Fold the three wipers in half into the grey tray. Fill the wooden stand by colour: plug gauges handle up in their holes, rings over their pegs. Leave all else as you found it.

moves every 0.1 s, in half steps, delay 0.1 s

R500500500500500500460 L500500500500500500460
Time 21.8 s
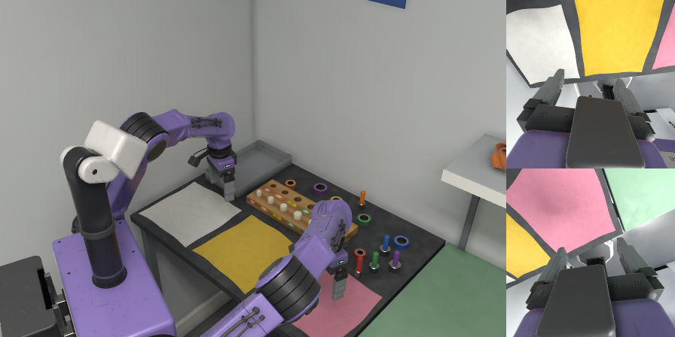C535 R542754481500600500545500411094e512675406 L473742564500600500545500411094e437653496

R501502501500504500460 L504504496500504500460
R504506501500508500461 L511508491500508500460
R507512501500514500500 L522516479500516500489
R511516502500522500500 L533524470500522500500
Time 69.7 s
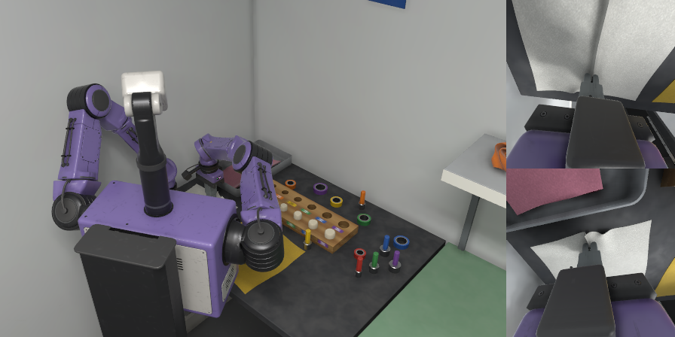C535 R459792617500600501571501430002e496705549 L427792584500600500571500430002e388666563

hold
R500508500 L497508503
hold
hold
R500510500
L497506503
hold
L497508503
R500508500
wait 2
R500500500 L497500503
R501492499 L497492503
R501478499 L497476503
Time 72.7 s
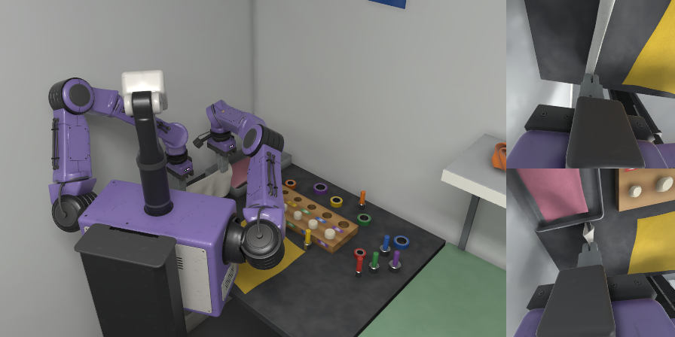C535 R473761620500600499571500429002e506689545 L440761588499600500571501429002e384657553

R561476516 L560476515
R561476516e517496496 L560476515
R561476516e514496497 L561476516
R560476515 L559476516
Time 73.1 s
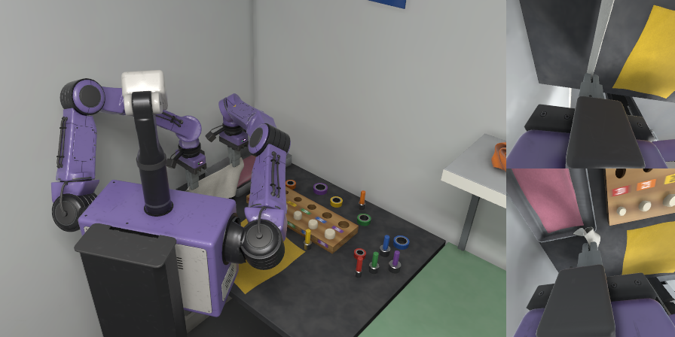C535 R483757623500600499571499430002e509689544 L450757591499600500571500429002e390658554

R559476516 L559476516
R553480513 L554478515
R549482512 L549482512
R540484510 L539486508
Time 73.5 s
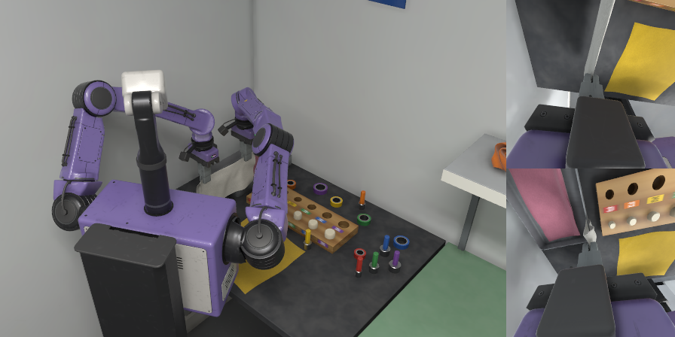C535 R492754625500600499571500430002e511689544 L460753594499600500571500429002e397660556

R529488507 L529490507
R516492504 L517492505
hold
hold
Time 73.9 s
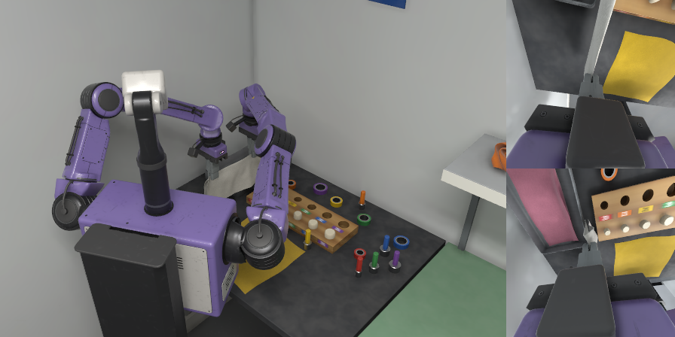C535 R497752627500600499571499429002e512690545 L465752595499600500571500429002e400661556

R500500500
hold
hold
hold
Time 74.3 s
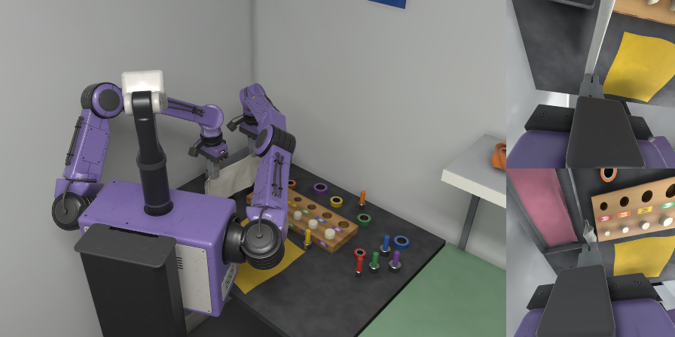C535 R497752627500600499571499429002e512690545 L465752595499600500571500429002e400661556

hold
hold
B502500500
B511500500
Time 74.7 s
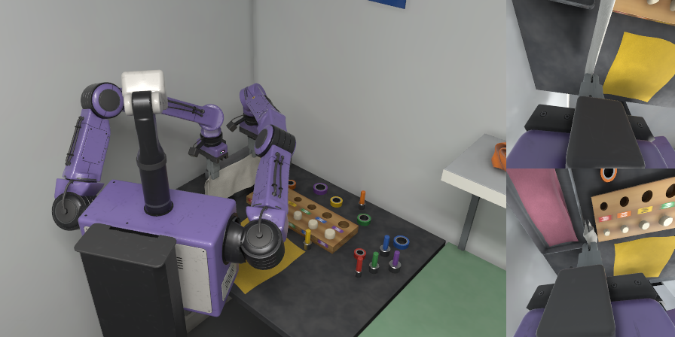C535 R497752627500600499571499429002e512690545 L465752595499600500571500429002e400661556

B525500500
B540500500
B551500500
B557500500
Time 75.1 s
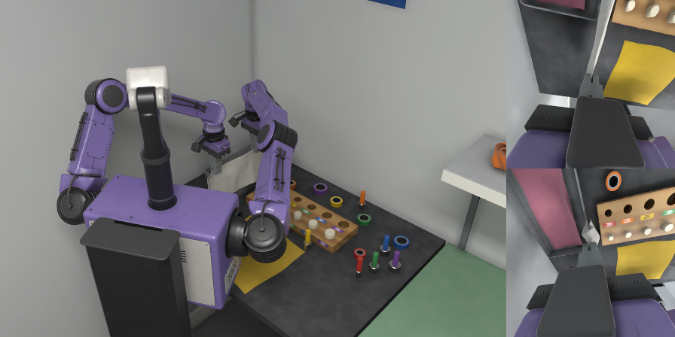C535 R500751638500600500571500429002e516690559 L468751606500600501571501429002e404661571

B556500500
B550500500
B540500500
B527500500
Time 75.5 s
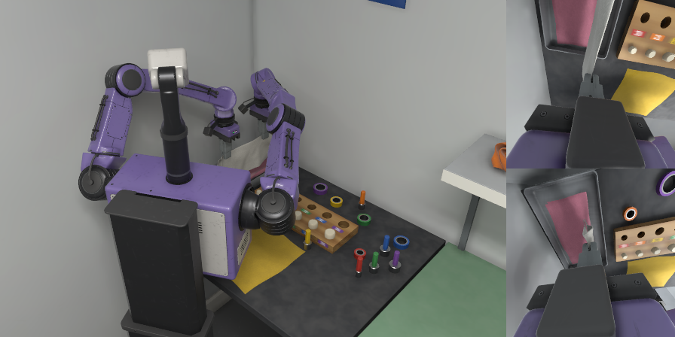C535 R507752661500600499571499429002e522690580 L474752629499600500571500429002e410661591

hold
hold
R497494492503500500500
R498496496
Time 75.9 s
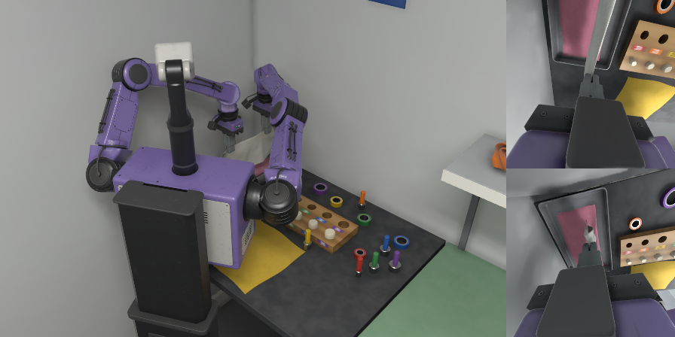C535 R508752665500600499571499429002e523690583 L476752633499600500571500429002e410661594

hold
hold
hold
hold
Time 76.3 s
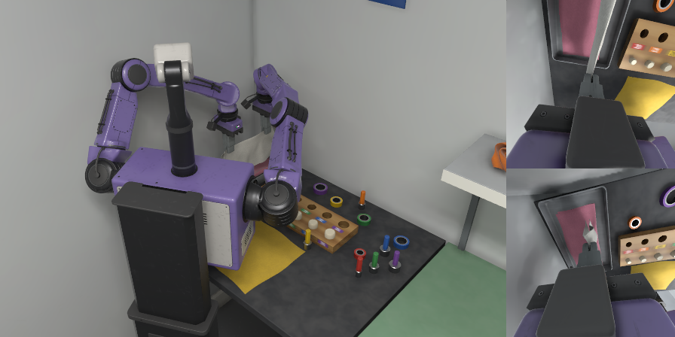C535 R508752665500600500571500429002e523690582 L476752633499600500571500429002e410661594

hold
hold
hold
hold
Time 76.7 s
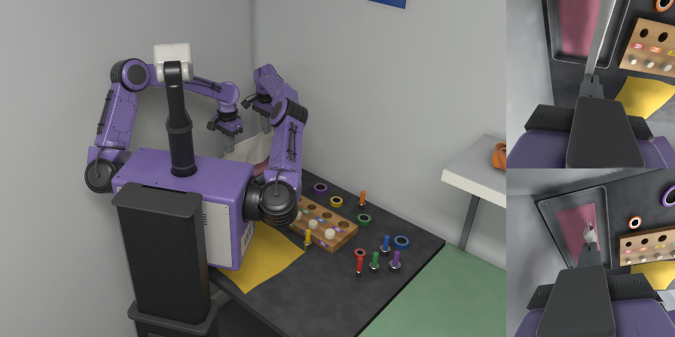C535 R508752665500600500571500429002e523690582 L476752633499600500571500429002e410661594

hold
hold
hold
hold
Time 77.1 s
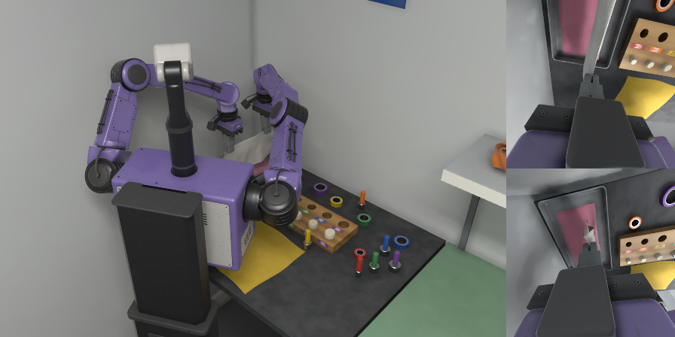C535 R508752665500600500571500429002e523690582 L476752633499600500571500429002e410661594

hold
hold
hold
hold
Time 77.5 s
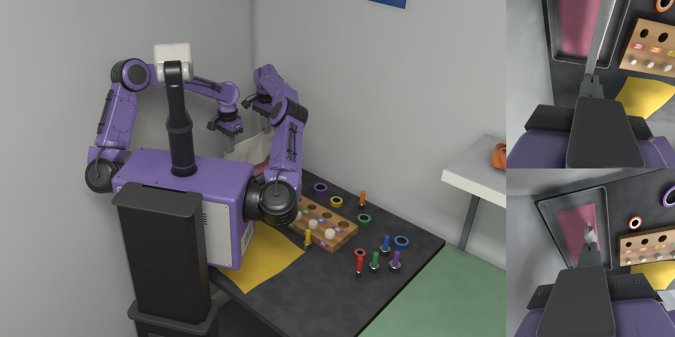C535 R508752665500600500571500429002e523690582 L476752633499600500571500429002e410661594

hold
hold
hold
hold
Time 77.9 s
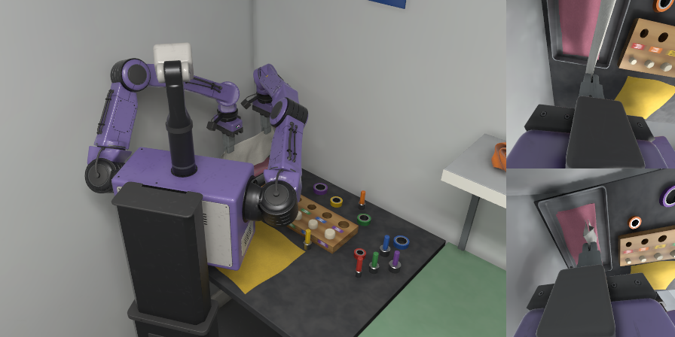C535 R508752665500600500571500429002e523690582 L476752633499600500571500429002e410661594

hold
hold
hold
hold
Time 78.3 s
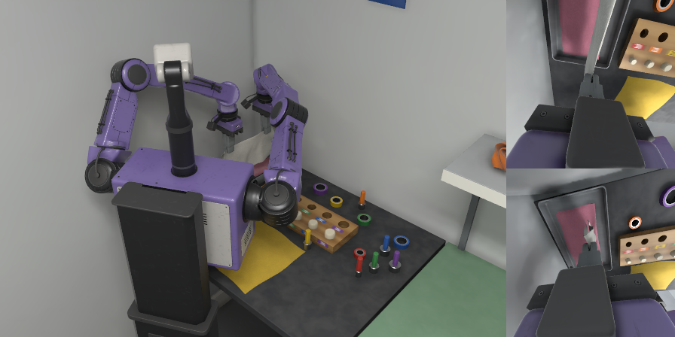C535 R508752665500600500571500429002e523690582 L476752633499600500571500429002e410661594

hold
hold
hold
R497500503501500501500 L497500503501500501500
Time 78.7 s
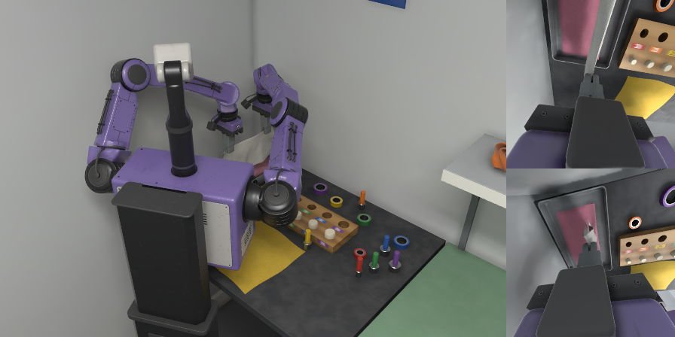C535 R508752665500600500571500429002e523690582 L476752633499600500571500429002e410661594

R496502507504500504500 L496502507503500503500
R493504513507500507500 L493502513506500505500
R492504517509500508500 L492504517509500508500
R490506523512500511500 L491506522512500511500
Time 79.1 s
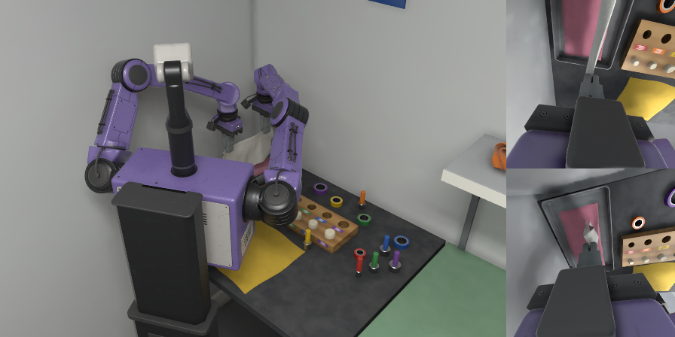C535 R507752666497600503571504430002e524690583 L475752635497600503571504429002e412661593

R487506526513500512500 L488506525515500514500
R486506530513500515500 L487506526515500514500
R486506530516500515500 L486506527515500514500
R486506530516500515500 L486506527515500514500
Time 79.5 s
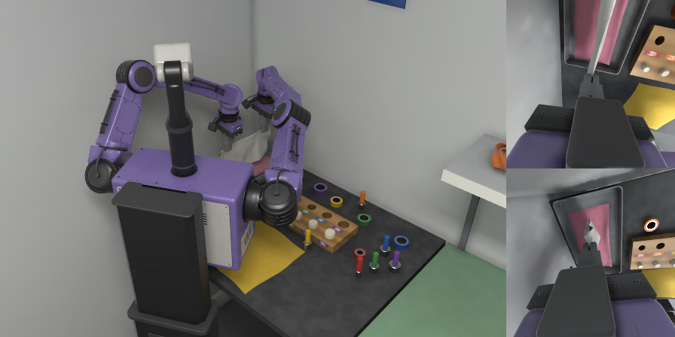C535 R505753671489599510570515430002e525693583 L473753639489599510570515430002e416661592

R486506527516500515500 L487506529515500514500
R486506530516500515500 L488506527515500514500
R486506530515500514500 L487506529515500516500
R486506530515500514500 L486506527515500516500
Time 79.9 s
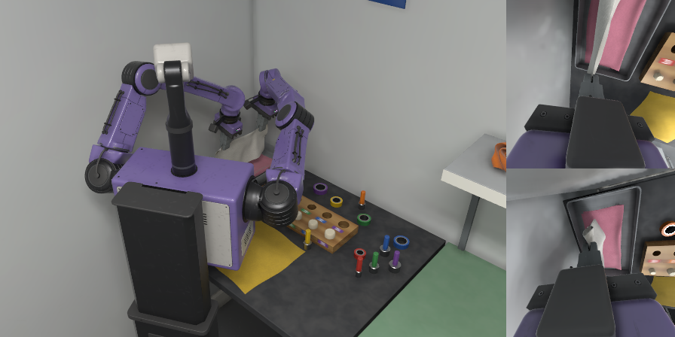C535 R502754676481596519569526432002e528695583 L470754644481596518568526432002e420662590

R487506529513500515500 L486506527516498515500
R487504529515500516500 L486506527515500514500
R486506527516500515500 L487508526515500514500
R487510526515500514500 L488512525513500512500e520512502
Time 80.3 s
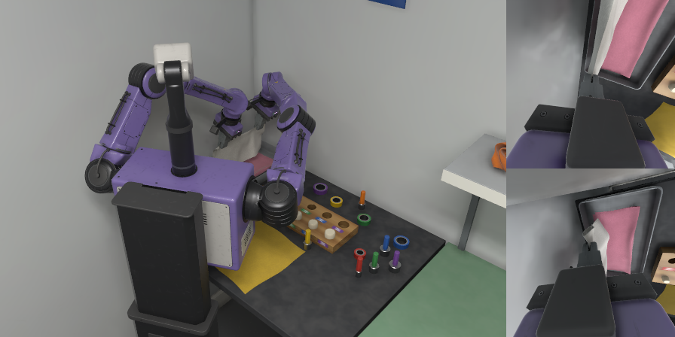C535 R500755681473593526566538435002e529698584 L468755648473593526566538435002e425663588

R487516523512500511500 L488516522512500511500e512514508
R488522519 L489520517e504514517
R489526515504500504500 L489526515504500504500e499516518
R491530510 L491530510e501514517
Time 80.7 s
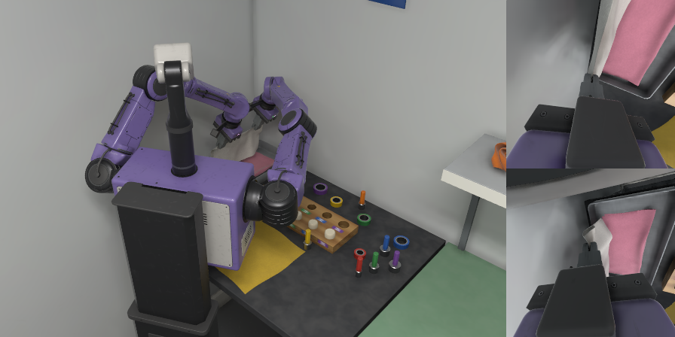C535 R498759684469590531564544437002e529701585 L466759652469590531564544437002e426666591

R490532507 L493532507e503514514
R497530503 L497532503e503514514
R503530497 L503530497e501514514
R511526491499500499500 L509526490499500499500e499514516
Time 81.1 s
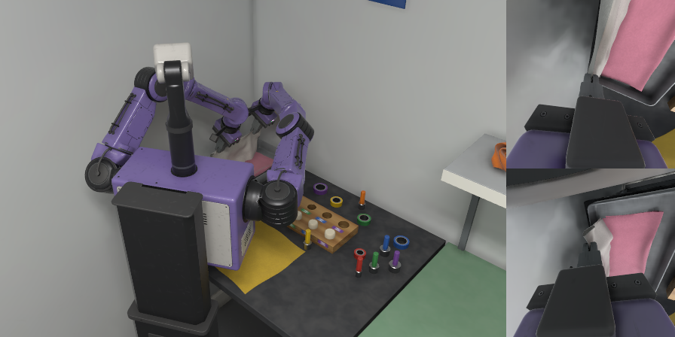C535 R497764685468590531564545437002e528704585 L465764653468590531564544437002e427668593

R515524484497500497500 L515524484497500497500e498512514
R519522479496500496500 L519522479497500497500e502512510
R520522478496500496500 L520522478496500496500
R522524479496500496500 L520522478
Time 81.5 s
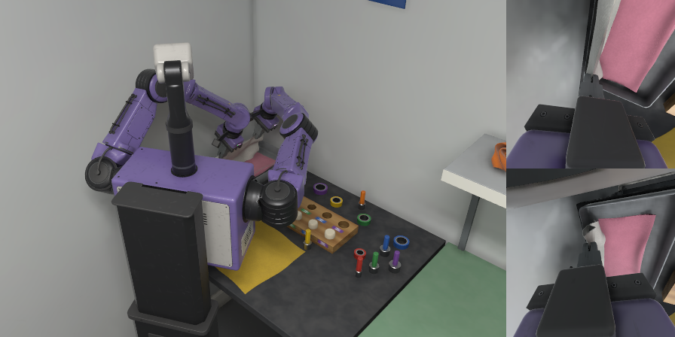C535 R500768682470591530564542436002e532704585 L468768650470591530564542436002e427670595

R522524479 L522524479496500496500
R522524479497500497500 L522526479496500496500
R520524478496500496500 L522526479e506514511
R519524479496500496500 L519524479498500496500e498516517
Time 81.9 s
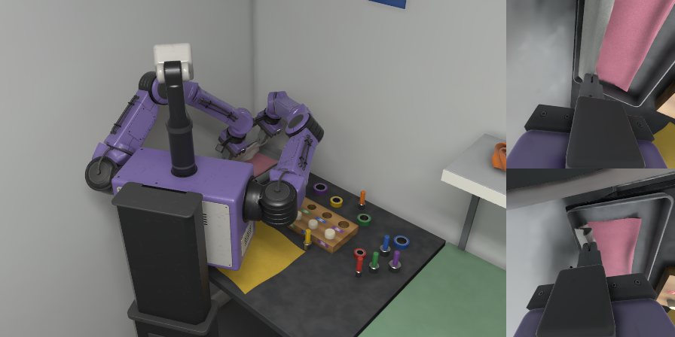C535 R504772679472592528565540435002e536703583 L472772646472592527565539435002e429672596

R519526479496500496500 L519524479498500496500
R519526479 L519526479497500494500
R519526479497500497500 L519526479496500496500
R520526481497500497500 L520528481
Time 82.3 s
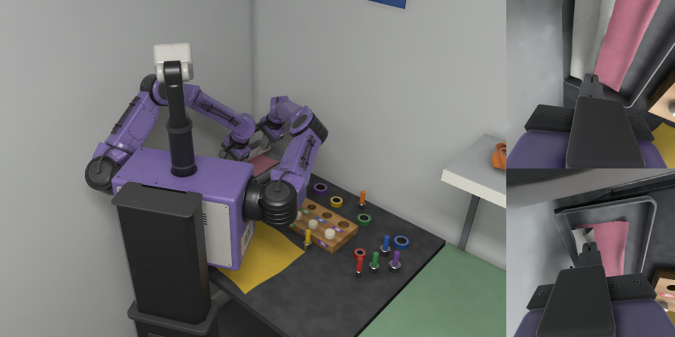C535 R507777675474593526566537435002e539703582 L475777643474593526566537435002e429675598

R520528481496500496500 L520528481497500497500
R518528481496500496500 L519528482497500497500e505520513
R518528481496500496500 L518528481496500496500e497524521
R516528482 L516528482e498524520
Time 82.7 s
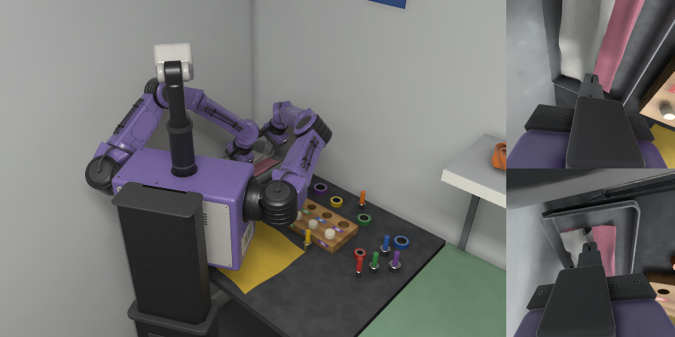C535 R510781672476594524567534434002e541703581 L478781640475594524567534434002e431678600

R516528482497500497500 L516528482497500494500
R518526484497500497500 L515526484
R515524484 L514524485
R511518488 L511518488499500499500
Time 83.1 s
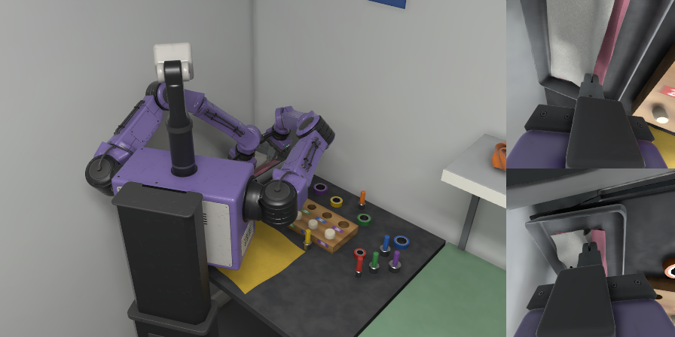C535 R513786669477595522567532433002e543704581 L481786637477595523568532434002e432681601

R508514491499500499500 L508514491e499514510
L505508494499500499500
hold
hold
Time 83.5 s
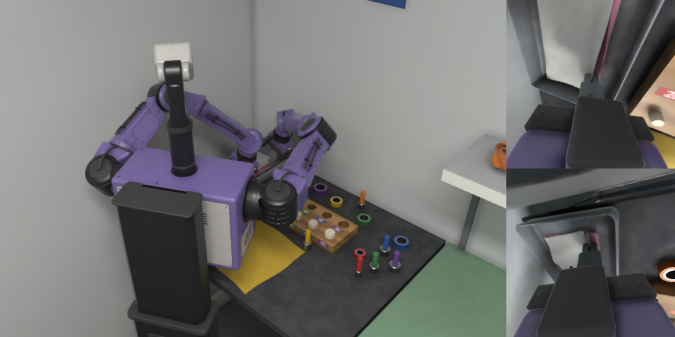C535 R514788668478595522567531433002e544705580 L482788636478595522568531433002e432683602

hold
R500500500500500500518 L500500500500500500518
R500500500
hold
